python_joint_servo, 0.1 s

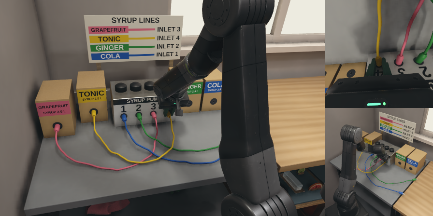R joints -27 30 100 -18 24 30, 570 164 57, 45 10 -89, -21 98 0, 17. Torso joints 337. Camera -271 241 575, 86 -5 -51, -3 -100 5
arm.servo_j([-0.478, 0.530, 1.749, -0.307, 0.414, 0.515])
arm.gripper.move(0.017)
torso.move(0.337)

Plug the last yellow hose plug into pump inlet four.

arm.servo_j([-0.478, 0.531, 1.750, -0.307, 0.414, 0.516])
arm.gripper.move(0.028)
